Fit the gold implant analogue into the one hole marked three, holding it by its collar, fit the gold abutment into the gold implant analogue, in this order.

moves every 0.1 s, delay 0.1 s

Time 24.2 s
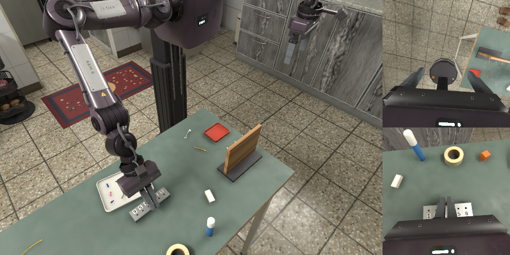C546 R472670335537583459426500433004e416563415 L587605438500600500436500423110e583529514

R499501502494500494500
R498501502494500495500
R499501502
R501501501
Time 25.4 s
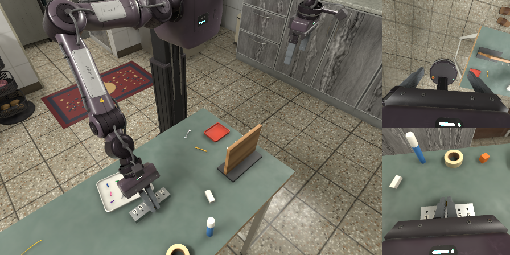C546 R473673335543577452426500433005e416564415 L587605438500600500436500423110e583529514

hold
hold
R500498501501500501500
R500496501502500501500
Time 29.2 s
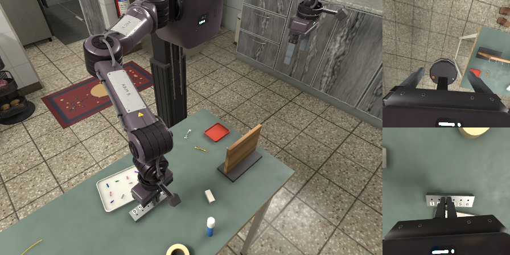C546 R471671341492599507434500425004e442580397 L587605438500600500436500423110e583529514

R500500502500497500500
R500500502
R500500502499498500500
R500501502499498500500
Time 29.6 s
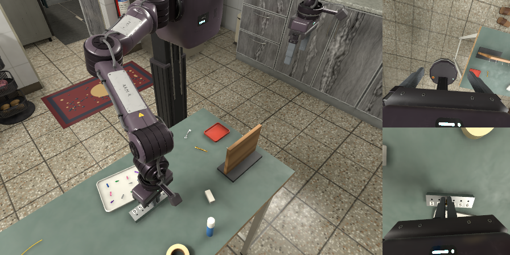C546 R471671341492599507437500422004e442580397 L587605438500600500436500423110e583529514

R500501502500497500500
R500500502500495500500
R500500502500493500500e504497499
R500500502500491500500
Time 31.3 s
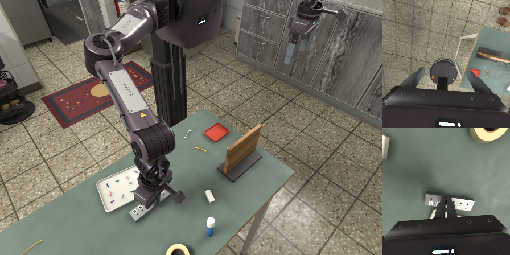C546 R472672341491599506445500416004e442579397 L587605438500600500436500423110e583529514

R500500502
R500501502
R500501501
R500502501
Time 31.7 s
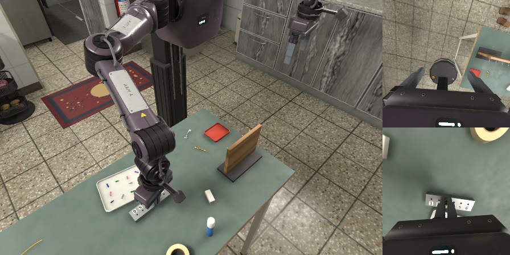C546 R472672341491599506445500416004e443579397 L587605438500600500436500423110e583529514

hold
R500501502
hold
R499501502
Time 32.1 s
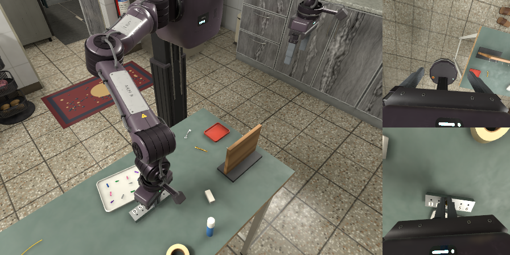C546 R472673341491599506445500416004e443579397 L587605438500600500436500423110e583529514

hold
hold
hold
R500499502
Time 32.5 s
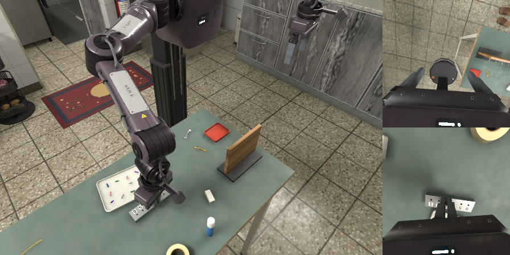C546 R472673341491599506445500416004e443579397 L587605438500600500436500423110e583529514

hold
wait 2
R500499501500500500510
R500499501500500500506
hold
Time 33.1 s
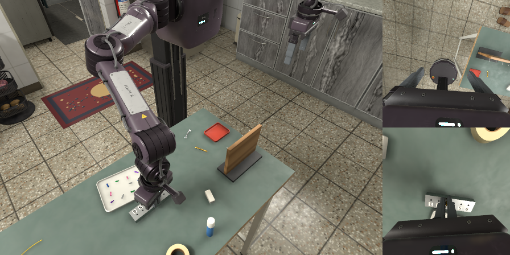C546 R472673340491599506445501416004e443579397 L587605438500600500436500423110e583529514

hold
hold
hold
R499498502
R499497502
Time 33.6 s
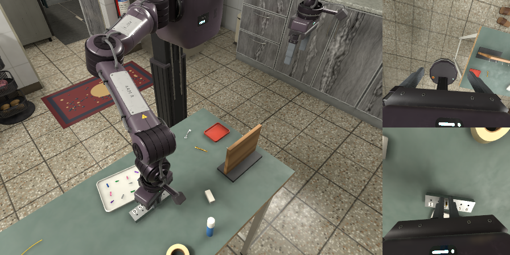C546 R472673340491599506446501416010e443579397 L587605438500600500436500423110e583529514

R500495502499500500500
R500491503
R498486504498500498530
R496481507497500495500
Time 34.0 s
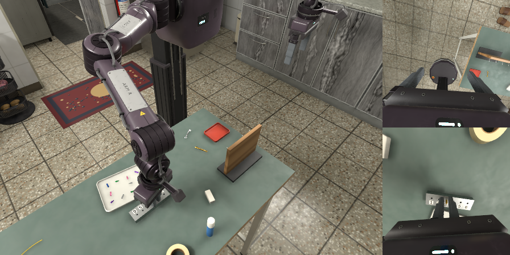C546 R472670341493600504446500416010e440578398 L587605438500600500436500423110e583529514

R492478510495500492500
R489473513492500488500
R487471515491500486500
R488472514492500486500
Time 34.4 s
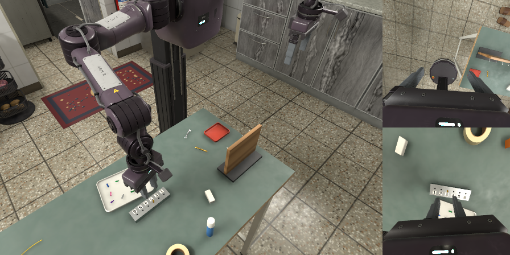C546 R467659346509599494445499416040e419577410 L587605438500600500436500423110e583529514

R491477512493500489500
R495484508495500492500
R498491505498500495500
R499496503
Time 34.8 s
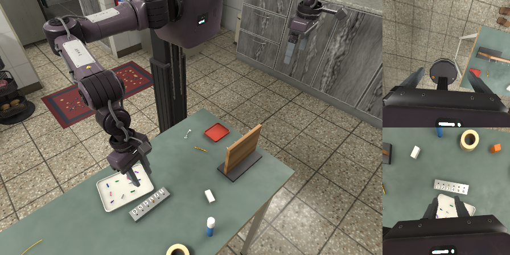C546 R464652349521597486445500416040e410577420 L587605438500600500436500423110e583529514

hold
hold
hold
hold
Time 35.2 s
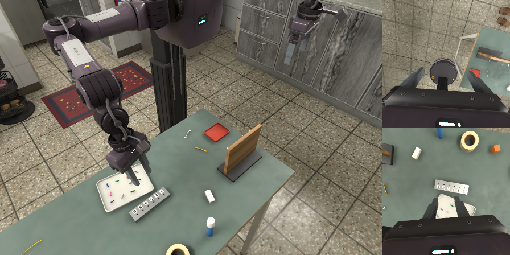C546 R464651349522597486445500416040e409577421 L587605438500600500436500423110e583529514

hold
R500499501
hold
hold
R500499502499500500500
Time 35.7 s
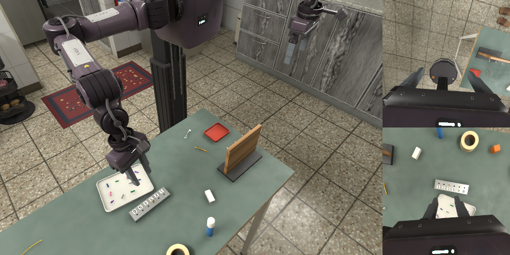C546 R464651349522597486445500416040e409577421 L587605438500600500436500423110e583529514

hold
hold
hold
hold
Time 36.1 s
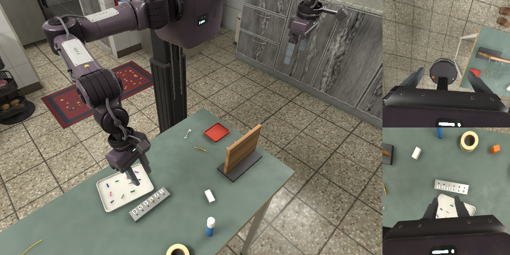C546 R464651349522597486445500416040e409577421 L587605438500600500436500423110e583529514

hold
hold
hold
hold
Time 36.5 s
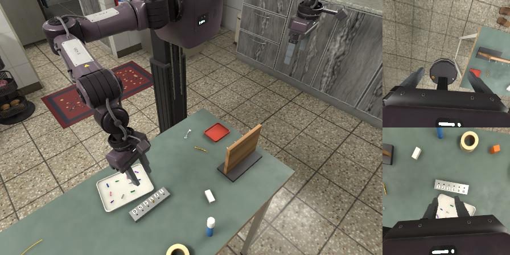C546 R464651349522597486445500416040e409577421 L587605438500600500436500423110e583529514

done
